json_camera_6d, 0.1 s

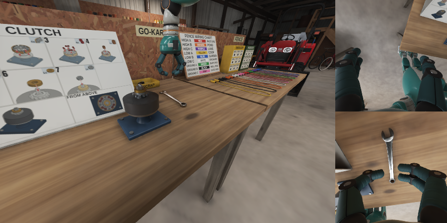R 13 -162 500, 1 87 50, 89 -24 40, 27, tips 0 -23 130, 12 21 131, -12 21 130. L -489 -131 -203, 0 87 50, 70 -36 62, 126, tips 0 75 145, 12 -74 147, -12 -74 147. Base. Head -46 30. Camera 212, 0 -87 -50
{"right": {"position": [0.013, -0.162, 0.500], "rotation": [-0.464, -0.436, 0.771, 0.886, -0.238, 0.398], "gripper": 0.027, "thumb": [0.000, -0.023, 0.130], "index": [0.012, 0.021, 0.131], "middle": [-0.012, 0.021, 0.130]}, "left": {"position": [-0.489, -0.131, -0.203], "rotation": [-0.718, -0.347, 0.603, 0.696, -0.360, 0.621], "gripper": 0.126, "thumb": [0.000, 0.075, 0.145], "index": [0.012, -0.074, 0.147], "middle": [-0.012, -0.074, 0.147]}, "base": [0.000, 0.000, 0.000], "head": [-0.801, 0.519]}

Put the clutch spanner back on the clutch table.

{"done": true}
